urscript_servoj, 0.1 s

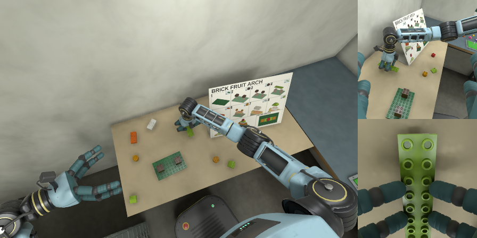R joints 50 12 -44 50 -141 86 -55, 579 -173 810, 0 0 -100, -21 -98 0, 20, tips 19 -18 108, 19 19 108, -19 18 108, -19 -18 108. L joints 33 53 -6 102 -52 85 -130, 449 194 1213, 3 -96 -27, -98 -9 20, 112, tips 19 66 131, 19 -66 131, -19 -66 131, -19 66 131. Torso joints 747. Base. Camera 256 61 1708, 39 -22 -89, -54 -84 -3
servoj([0.8644, 0.2113, -0.7729, 0.8712, -2.4641, 1.5006, -0.9648]) # right
rq_move(209) # right
set_thumb([0.019, -0.018, 0.108]) # right
set_index([0.019, 0.019, 0.108]) # right
set_middle([-0.019, 0.018, 0.108]) # right
set_ring([-0.019, -0.018, 0.108]) # right
servoj([0.5807, 0.9205, -0.0960, 1.7845, -0.9084, 1.4865, -2.2620]) # left
rq_move(0) # left
set_thumb([0.019, 0.066, 0.131]) # left
set_index([0.019, -0.066, 0.131]) # left
set_middle([-0.019, -0.066, 0.131]) # left
set_ring([-0.019, 0.066, 0.131]) # left
set_torso([0.747])
set_base([0.000, 0.000, 0.0000])

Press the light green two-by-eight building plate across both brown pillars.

servoj([0.8472, 0.2242, -0.8130, 0.9826, -2.4395, 1.5475, -1.0728]) # right
rq_move(243) # right
set_thumb([0.019, -0.013, 0.106]) # right
set_index([0.019, 0.012, 0.104]) # right
set_middle([-0.019, 0.012, 0.104]) # right
set_ring([-0.019, -0.012, 0.104]) # right
